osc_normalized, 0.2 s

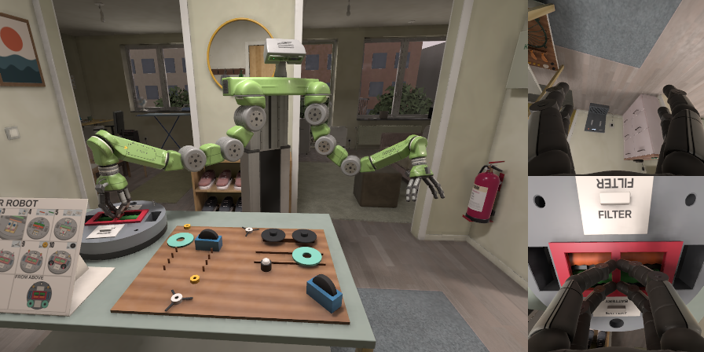R 108 -762 93, 0 0 -100, -40 -92 0, 0, tips 18 -5 147, 18 8 147, -18 7 147, -18 -7 147. L 550 455 34, 41 -14 -90, 32 95 0, 126, tips 18 74 147, 18 -74 147, -18 -74 147, -18 74 147. Base. Camera 1118 -730 506, -82 48 -31, 51 86 -1

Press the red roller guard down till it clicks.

[-0.005, 0.004, -0.057, 0.003, 0.002, 0.006, 1.00, 0.000, 0.024, -0.008, 0.000, -0.026, -0.013, 0.000, -0.025, -0.011, 0.000, 0.024, -0.012, 0.000, 0.002, -0.001, 0.000, 0.000, 0.000, -1.00, 0.000, 0.000, 0.000, 0.000, 0.000, 0.000, 0.000, 0.000, 0.000, 0.000, 0.000, 0.000, 0.000, 0.000, 0.000]
